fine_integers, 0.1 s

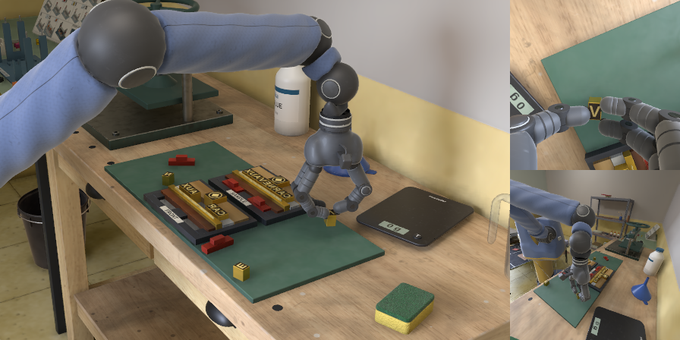R 538 -839 948, 0 0 -100, -57 82 0, 11, tips 0 -18 159, 15 15 160, -15 16 160. Base. Camera -680 -1281 1626, 81 41 -42, 45 -89 1
53822,-83881,94762,9332,-29954,-5,1071,0,-1772,15881,1517,1547,16041,-1517,1550,16016,0,0,0

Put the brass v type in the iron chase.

53707,-80557,96066,12535,-28755,-20,0,0,-972,15481,1517,847,15741,-1517,850,15716,0,0,3
